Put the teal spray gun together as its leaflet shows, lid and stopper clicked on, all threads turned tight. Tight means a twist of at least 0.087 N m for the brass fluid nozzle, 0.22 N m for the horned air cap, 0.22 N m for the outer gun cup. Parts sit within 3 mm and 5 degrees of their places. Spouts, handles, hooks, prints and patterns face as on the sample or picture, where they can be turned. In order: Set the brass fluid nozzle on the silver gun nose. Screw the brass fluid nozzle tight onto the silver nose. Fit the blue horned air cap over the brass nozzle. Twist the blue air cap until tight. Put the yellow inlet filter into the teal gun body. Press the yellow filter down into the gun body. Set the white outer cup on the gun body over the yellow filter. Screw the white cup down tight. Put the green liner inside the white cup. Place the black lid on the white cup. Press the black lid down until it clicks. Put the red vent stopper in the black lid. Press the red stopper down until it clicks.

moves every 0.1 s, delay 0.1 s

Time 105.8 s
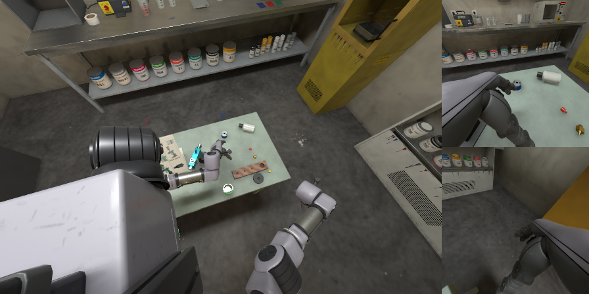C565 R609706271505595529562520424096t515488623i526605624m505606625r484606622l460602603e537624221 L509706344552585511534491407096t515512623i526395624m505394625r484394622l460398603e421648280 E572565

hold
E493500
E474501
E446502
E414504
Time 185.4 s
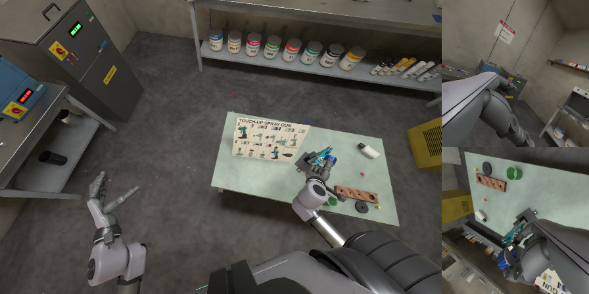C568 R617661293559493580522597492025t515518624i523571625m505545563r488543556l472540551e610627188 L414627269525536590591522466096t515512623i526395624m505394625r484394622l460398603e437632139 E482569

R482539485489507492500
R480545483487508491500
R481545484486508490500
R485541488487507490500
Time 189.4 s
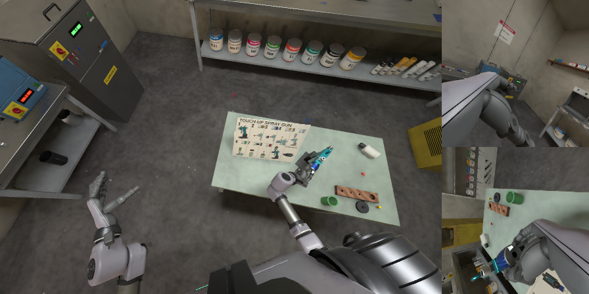C569 R618692295573501568540580455025t515518624i523571626m505545563r488543556l472540551e584647203 L414627269525536590591522466096t515512623i526395624m505394625r484394622l460398603e437632139 E482569

R501500502518500516500t502519496i498482495
R502499502527500525500t502517497i498484496
R501499502532499531500t504516497i499486497
R501498502534499532500i499487497
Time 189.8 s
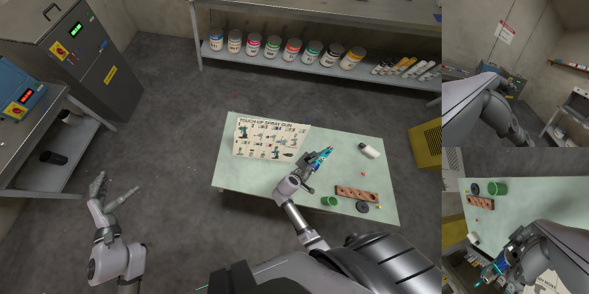C569 R618692295573501568503600495026t514517624i523571626m505545563r488543556l472540551e594641195 L414627269526536590591522465096t515512623i526395624m505394625r484394622l460398603e437632139 E482569

R502498502533500531500t504515498i499488498
R502498502530500528500
R502498502526499525500t503514498
R502499502524499522500
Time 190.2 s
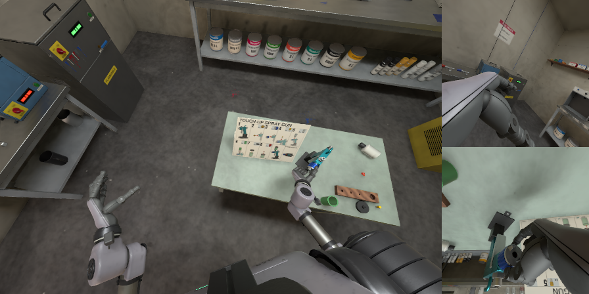C569 R618691295573501568465586536026t515518624i523572626m505545563r488543556l472540551e609629190 L414627269526536590591522465096t515512623i526395624m505394625r484394622l460398603e437632139 E482569

R503499502524499522500
R502499502523499521500t503513498
R502499501523499521500
R502500501524499522500
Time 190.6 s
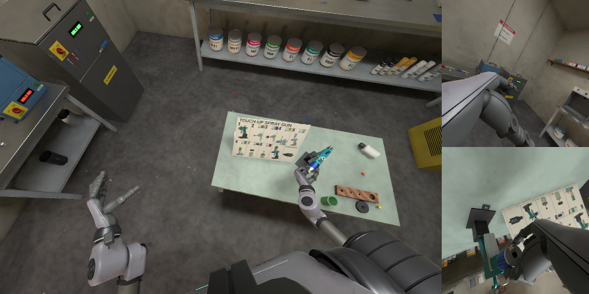C569 R618690295573500568445560559026t515517624i523572626m505545563r488543556l472540551e619622193 L414627269526536590591522466096t515512623i526395624m505394625r484394622l460398603e437632139 E482569

R503500501527499525500i499488497
R503499501528499527500
R503499501532499530500
R503500501536500533500
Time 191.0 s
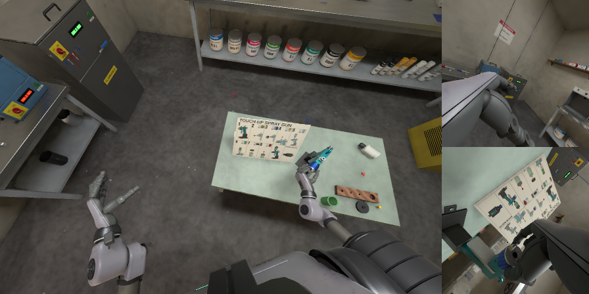C569 R618690295572500569431505572025t514518624i523572626m505545563r488543556l472540551e618625197 L414627269525536590591522466096t515512623i526395624m505394625r484394622l460398603e437632139 E482569

R503500501538500535500
R503500501537500534500
R503501501537500535500
R503501501537500535500
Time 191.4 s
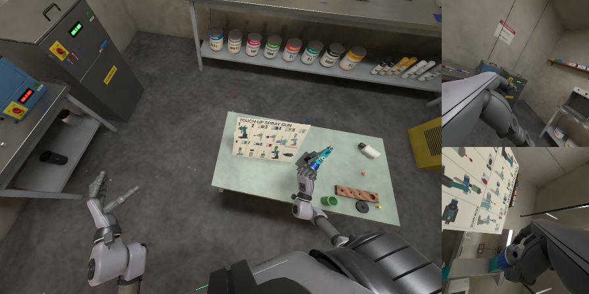C569 R619690294572499569452427549025t514518624i523572626m505545563r488543556l472540551e605638205 L414627269525536590591522466096t515512623i526395624m505394625r484394622l460398603e437632139 E482569

R502501501537500535500
R502501501537501534500
R502501502531501529500
R501501502525501523500
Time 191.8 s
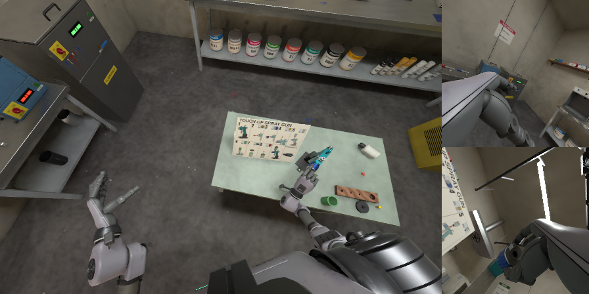C569 R619690294572499569489401509025t514518624i523572626m505545563r488543556l472540551e591647219 L414627269525536590591522466096t515512623i526395624m505394625r484394622l460398603e437632139 E482569

R501501501516501514500
R501500502
hold
hold
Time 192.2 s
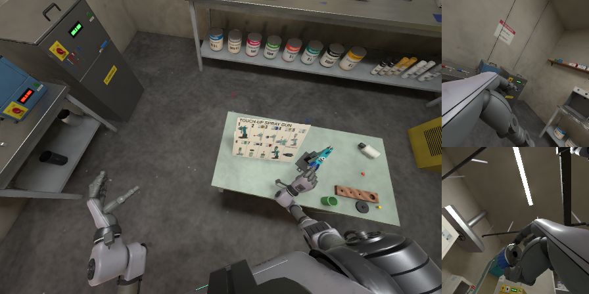C569 R619691294573498568501400495025t515518624i523572626m505545563r488543556l472540551e587649223 L414627269525536590591522466096t515512623i526395624m505394625r484394622l460398603e437632139 E482569

Rt504511499i499488498
R501500502500500501500t502505499i500495499
Rt499500500i500501500
Rt500499500
Rt500499500
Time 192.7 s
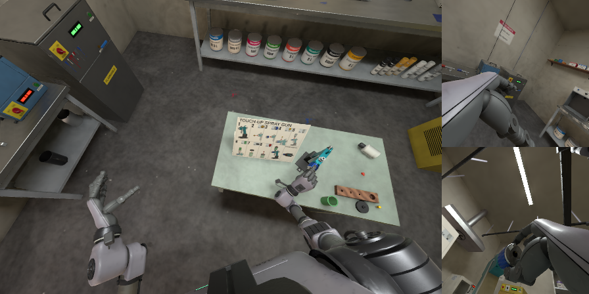C569 R619691294573499568502400495027t514518624i523574626m505545563r488543556l472540551e587649223 L414627269525536590591522466096t515512623i526395624m505394625r484394622l460398603e437632139 E482569

R501500501499500498500t500499500i500501500
R500499501490500490500t500498500i500502500
R500499501479500481500t501494500i501506500m500499502r500499501l500499501
R501499500470500473500m500499505r500499505l500499504
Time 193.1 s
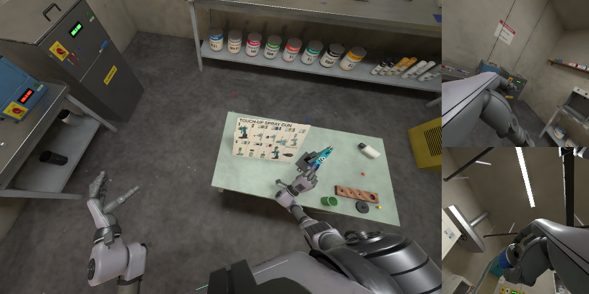C568 R619690295573498568492400506030t514515624i523576626m505545563r488543556l472540551e591647219 L414627269525536590591522466096t515512623i526395624m505394625r484394622l460398603e437632139 E482569

R500499500463500466500t500497500m500498507r500497507l500499504
R499499500460499462500t500501500i500501500m500499507r500498507l500499505
R499500500459499461500m500500506r500499505l500499504
R499500501459499461500l500499504
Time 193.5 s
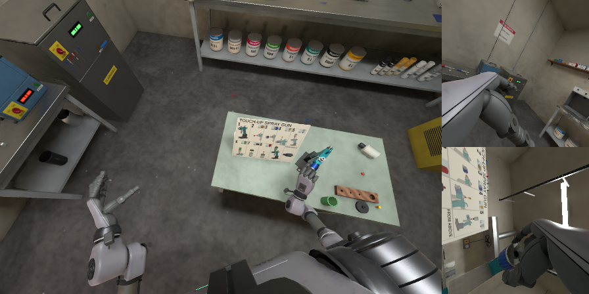C569 R619690295573499568444442559034t515512624i524580626m505543572r489540564l473539557e607637204 L414627269526536590591522465096t515512623i526395624m505394625r484394622l460398603e437632139 E482569

R498500501459499463500
R498500500461499464500m500500501r500500501
R498500501463499465500m500500502
R498501501466499469500
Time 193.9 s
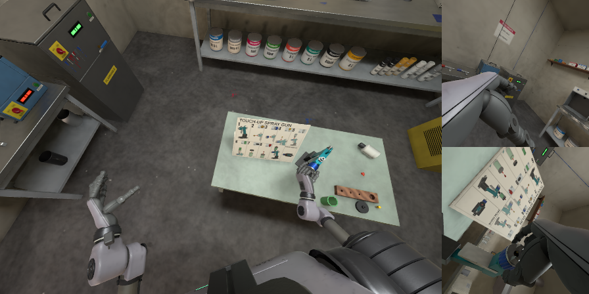C569 R619690295573499569432509572034t515513624i524580626m505543573r489540566l473538559e620623196 L414627269526536590591522465096t515512623i526395624m505394625r484394622l460398603e437632139 E482569

R498501500472499475500
R499500500475499476500
R500501500476500477500
R501501500478501479500
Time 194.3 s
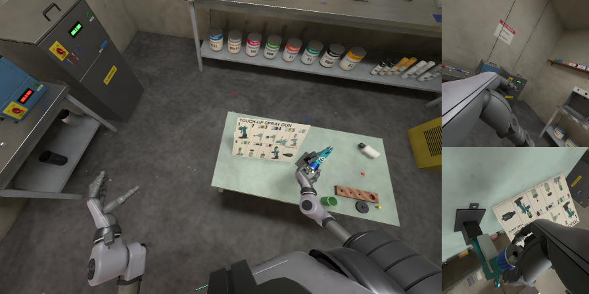C568 R618690295572501569445562556034t515513624i524580626m505543574r489540566l473538559e618623193 L414627269525536590591522466096t515512623i526395624m505394625r484394622l460398603e437632139 E482569

R501501500478500478500
R501501500477500477500
R501501500476500477500
R501501500471501474500
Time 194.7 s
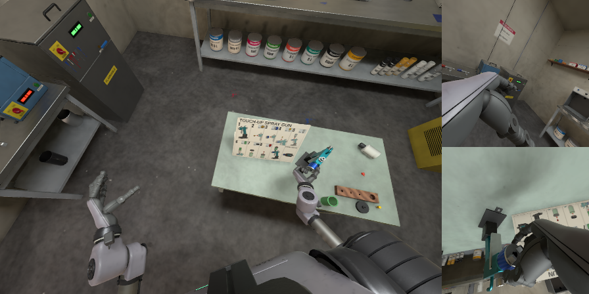C568 R618691295573501569470591530034t515513624i524580626m505543574r489540566l473538559e607631190 L414627269525536590591522466096t515512623i526395624m505394625r484394622l460398603e437632139 E482569

R501502500467501470500
R501502500464500466500
R501502500461500463500
R501501500460500462500
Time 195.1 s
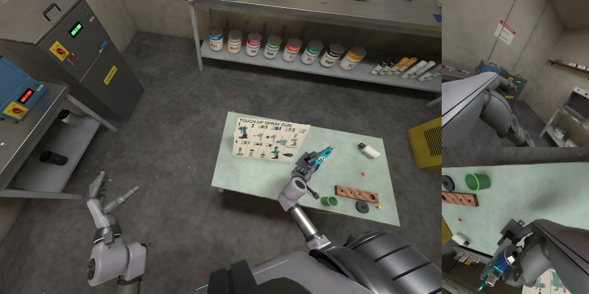C568 R618692295573502568523594473034t515513624i524580626m505543574r489540566l473538559e589644199 L414627269525536590591522466096t515512623i526395624m505394625r484394622l460398603e437632139 E482569

R502500500460500462500
R502500499460501461500
R502500500460501461500m500501501
R502500500460500462500
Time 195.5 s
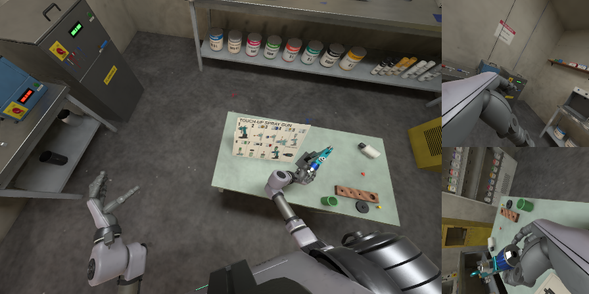C569 R618692295574501567559547434034t515513624i524580626m505543574r489540566l473538559e578650213 L414627269525536590591522466096t515512623i526395624m505394625r484394622l460398603e437632139 E482569

R502499499460500462500
R502499499462500464500
R502499500462500464500
R502499500465500466500
